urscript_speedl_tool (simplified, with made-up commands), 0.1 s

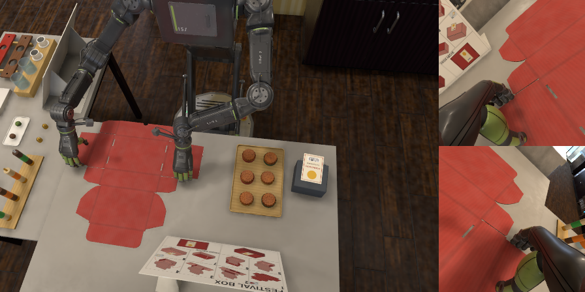R -616 1208 558, 2 99 16, -14 16 -98, 76, tips 15 1 124, 21 92 125, 3 92 125, -12 94 122, -28 95 107. L -195 1210 490, 1 99 16, 14 -16 98, 67, tips 15 -6 125, 21 -88 125, 4 -89 125, -12 -89 122, -28 -91 109. Base. Camera 2011, -3 90 43, 100 4 0

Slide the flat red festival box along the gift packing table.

right: speedl(in_tool([-0.016, -0.149, 0.034, 0.00, 0.00, 0.00]), a=5)
right: rq_move(54)
right: set_thumb([0.000, 0.000, 0.000])
right: set_index([0.000, 0.000, 0.000])
right: set_middle([0.000, 0.000, 0.000])
right: set_ring([0.000, 0.000, 0.000])
right: set_little([0.000, 0.000, 0.000])
left: speedl(in_tool([0.017, 0.151, 0.029, 0.00, 0.00, 0.00]), a=5)
left: rq_move(77)
left: set_thumb([0.000, 0.000, 0.000])
left: set_index([0.000, 0.000, 0.000])
left: set_middle([0.000, 0.000, 0.000])
left: set_ring([0.000, 0.000, 0.000])
left: set_little([0.000, 0.000, 0.000])
set_base([0.000, 0.000, 0.00])
